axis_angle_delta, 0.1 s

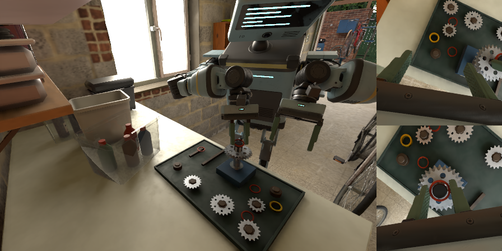R 537 60 156, 33 19 -92, 56 -83 3, 34. L 511 204 183, 57 -6 -82, -11 -99 0, 90. Base. Camera 1036 187 480, -74 -49 -46, -53 85 -5

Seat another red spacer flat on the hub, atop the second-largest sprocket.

right position: 0.1 0.1 -0.4; rotation: -0.49 0.87 0.00 0.5; gripper: 2.9
left position: 0.0 0.0 0.0
base: 0.0 0.0 0.0
